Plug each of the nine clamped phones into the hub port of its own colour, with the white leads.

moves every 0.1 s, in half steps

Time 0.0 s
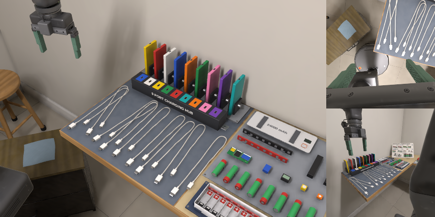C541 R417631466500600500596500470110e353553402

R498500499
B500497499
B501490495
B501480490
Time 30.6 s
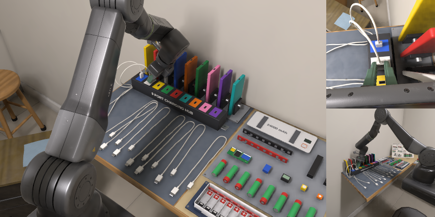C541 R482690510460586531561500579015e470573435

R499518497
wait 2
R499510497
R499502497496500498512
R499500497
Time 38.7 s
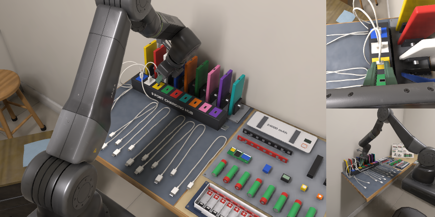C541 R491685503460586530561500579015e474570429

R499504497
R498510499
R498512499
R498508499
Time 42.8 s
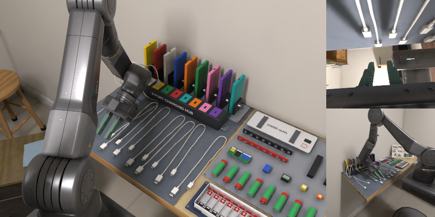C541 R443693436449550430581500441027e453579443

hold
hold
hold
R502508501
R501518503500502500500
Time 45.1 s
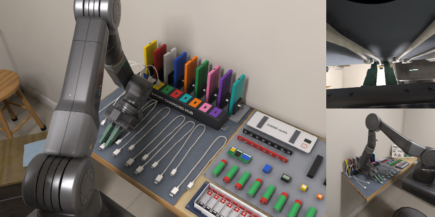C541 R443703436447550431580500439015e455587448

hold
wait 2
R502482496
R503464499503498499500
R506440505511492501500
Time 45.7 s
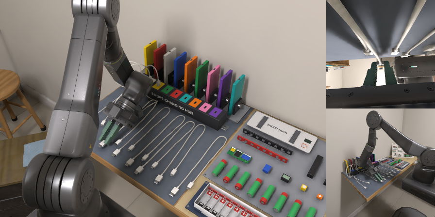C541 R444700436448551431580501440015e455584446

R513426513521484502500
R528424529540472504500
R541434547555462507500
R553452560561456508500
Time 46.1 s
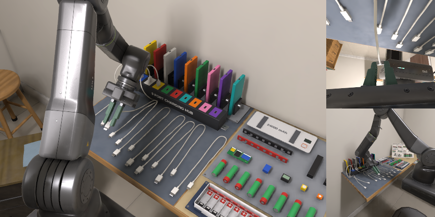C541 R450684445460570441591520463015e452567434

R560470563561454508500
R564480565563456509500
R564482565564456507500
R565482563564456507500
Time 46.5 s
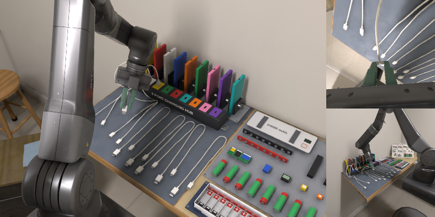C541 R464680459471589466594533507015e454558424

R564482561564456507500
R565484562564456507500
R565484562564456507500
R565488562564454507500
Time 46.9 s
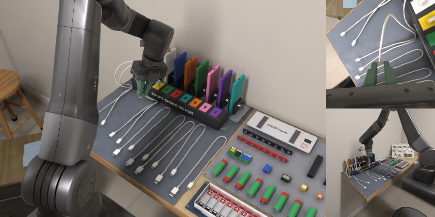C541 R477676473470596500582525551015e459554417

R567492562564456507500
R570502566561458508500
R570512570555462507500
R562522569536474504500
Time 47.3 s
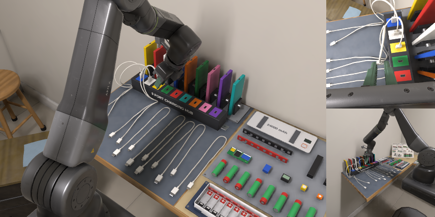C541 R492678488461588528563503578015e472559418

R549528558
R532528543
R519526525501500498500
R508520511
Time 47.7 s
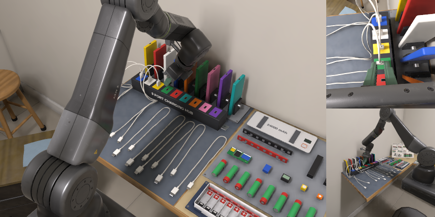C541 R499684496460587530561500580015e478568425

R503514504
hold
hold
hold
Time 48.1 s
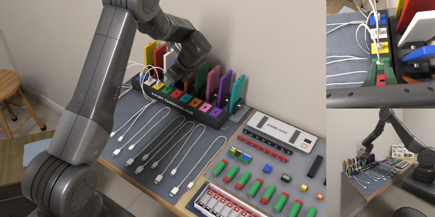C541 R499685497461587530561500579015e479569426

hold
hold
hold
hold
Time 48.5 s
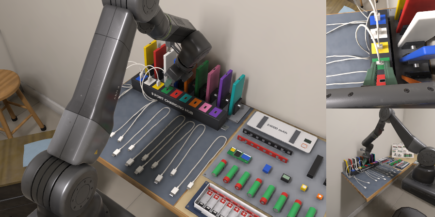C541 R499685497461587530561500579015e479569426

hold
hold
hold
hold
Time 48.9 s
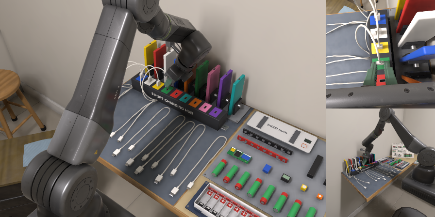C541 R499685497461587530561500579015e479569426

R498506499
R500512500
R500512500
R501508498
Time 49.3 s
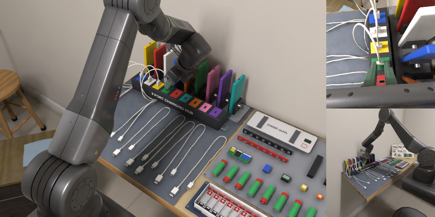C541 R499688497460587530561500579015e479570427

R499508497
R499510497
R499516497
R498520499
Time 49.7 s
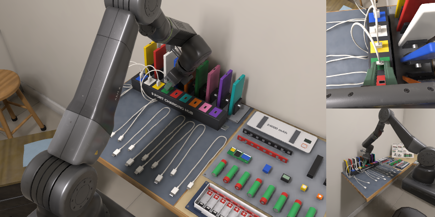C541 R499689497460586531561500579015e480571428

R498524499
R498526499
R498520499
hold
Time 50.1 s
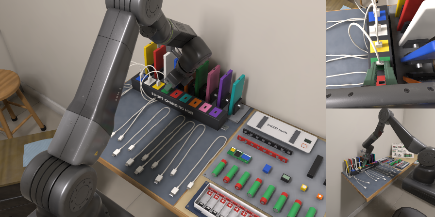C541 R499690497460586531561500580015e481572429

hold
hold
hold
hold
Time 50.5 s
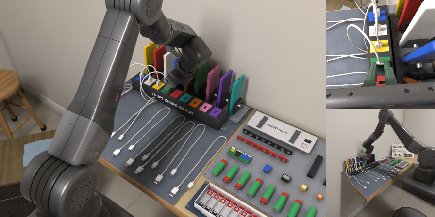C541 R499690497460586531561500580015e481572429

hold
hold
hold
hold
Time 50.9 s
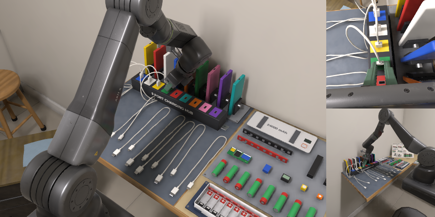C541 R499690497460586531561500580015e481572429

hold
R498518499
R498510499
R498502499498500499512
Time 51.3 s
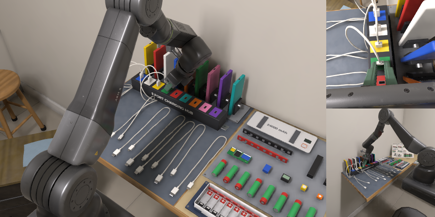C541 R499690497460586531561500580015e481572429

hold
R498500499
hold
hold
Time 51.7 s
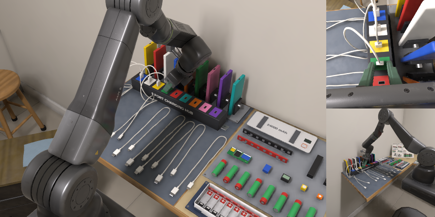C541 R499690497460586530560500580027e480572428

hold
R500496496
R506488487
R510478476
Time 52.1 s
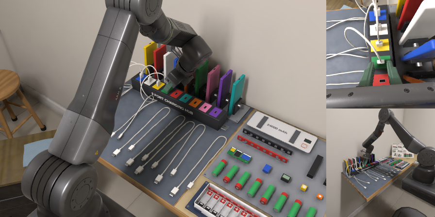C541 R500689495460586530560500580027e480571428

R499464457
R482452437496504498500
R462450423478516496500
R447458418456528494500
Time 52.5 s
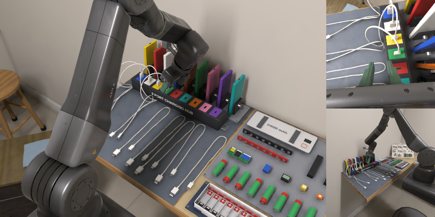C541 R495679482464590524567507574027e476561419

R441472421444538492500
R444482423438542489500
R446492424436544490500
R446500424436544490500
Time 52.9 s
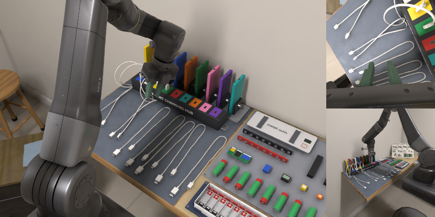C541 R483676466473596492586528542027e464554415

R448506425436544490500
R448508425436544490500
R449510428436544490500
R448510429437544491500
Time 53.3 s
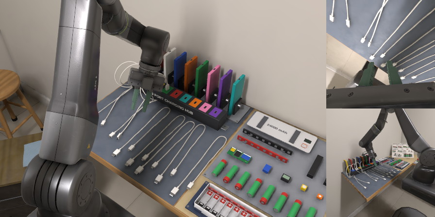C541 R472678451472586458595530498027e459557421

R448512429437542491500
R450516430437542491500
R452526436437544491500
R454536439439542492500
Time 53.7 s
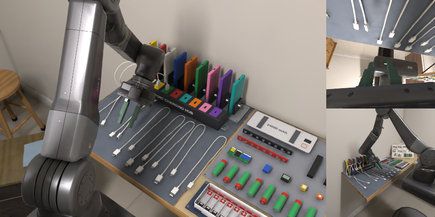C541 R462683437459563434590513457027e459566431

R461544449452534494500
R467548459467524495500
R478540469484512496500
R487530480
